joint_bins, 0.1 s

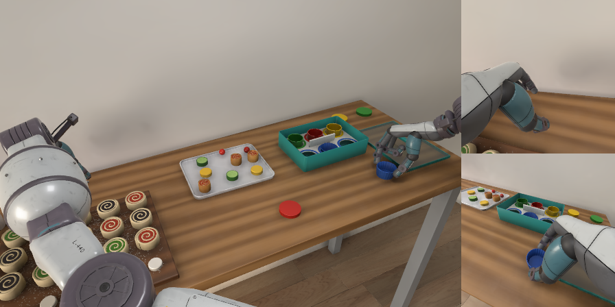R joints 111 80 -70 134 -108 57 -113, 617 -238 39, 1 41 -91, 100 -1 0, 32, tips 21 21 153, 21 93 155, 9 54 85. L joints 132 52 -88 46 98 -55 22, 1001 581 102, 15 -38 -91, -93 -37 0, 46, tips 21 -12 154, 21 -103 155, 9 -54 92. Torso joints 294. Camera 103 528 676, 73 -36 -58, -47 -88 -5

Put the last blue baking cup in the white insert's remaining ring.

126 128 127 128 126 126 129 37 128 128 128 128 128 128 128 128 128 121 126 135 118 128 129 121 99 128 128 128 128 128 128 128 128 128 132
